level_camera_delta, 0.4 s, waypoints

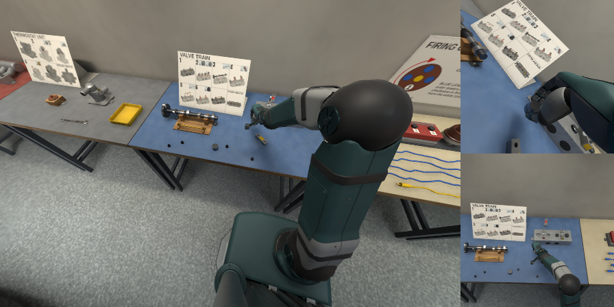R 122 572 576, -3 96 28, -10 -28 96, 21, tips 15 28 124, 21 64 125, 4 64 125. Base. Camera 680, 0 84 54, 100 0 0

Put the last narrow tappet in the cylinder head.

R590425580508517500485t501510497i499493498m500496499
